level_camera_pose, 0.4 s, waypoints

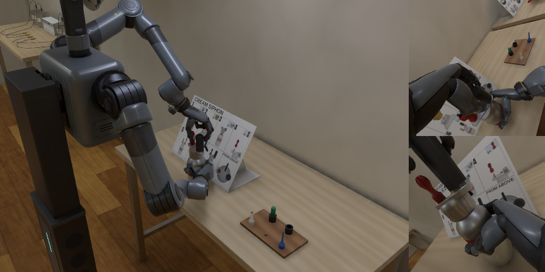R -49 919 1377, -53 30 80, 83 1 55, 65, tips 17 7 123, 27 87 124, 6 89 124, -17 91 121. L -30 756 1338, -1 100 -2, -99 -1 -10, 39, tips 17 -19 124, 26 -74 125, 6 -74 125, -13 -40 66. Base. Camera 1010, -1 49 87, 100 1 0
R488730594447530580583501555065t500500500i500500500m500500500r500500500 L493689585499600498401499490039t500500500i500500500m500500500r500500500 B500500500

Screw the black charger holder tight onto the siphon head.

R488730594447529580583501555050t502517499i499491500m501496499r500496500 L493689584500600498444499417039m500501500
